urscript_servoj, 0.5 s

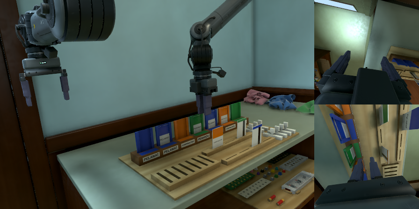R joints 55 39 -104 90 -52 -26 45, 366 -220 140, 0 0 -100, -100 0 0, 22. L joints 16 1 3 83 2 -100 -5, 526 277 260, 0 0 -100, 0 -100 0, 94. Torso joints 692. Base. Camera -225 380 349, 82 -54 -20, -56 -82 -9
servoj([0.9663, 0.6852, -1.8195, 1.5715, -0.9104, -0.4576, 0.7892]) # right
rq_move(196) # right
servoj([0.2850, 0.0210, 0.0479, 1.4535, 0.0434, -1.7395, -0.0947]) # left
rq_move(0) # left
set_torso([0.692])
set_base([0.000, 0.000, 0.0000])

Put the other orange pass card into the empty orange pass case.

servoj([0.8515, 0.6966, -1.8592, 1.6616, -0.8114, -0.5934, 0.8094]) # right
servoj([0.2852, 0.0213, 0.0470, 1.4530, 0.0436, -1.7389, -0.0941]) # left
set_base([0.000, 0.000, 0.0002])
